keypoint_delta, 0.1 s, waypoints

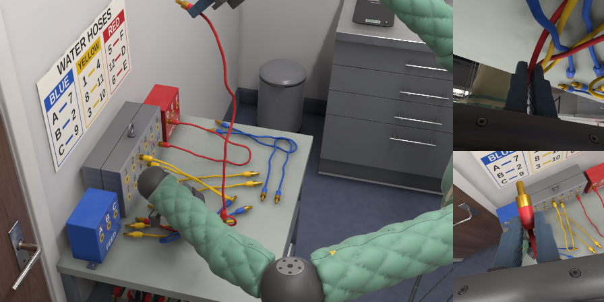R -54 575 1159, -62 71 32, 45 -1 89, 14. L -28 1178 1148, 66 74 9, -14 0 99, 5. Base. Camera 1238, 0 63 78, 100 -1 0

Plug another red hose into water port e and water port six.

R501500499506499513493499487 L501500500500500496498500505 B500500500
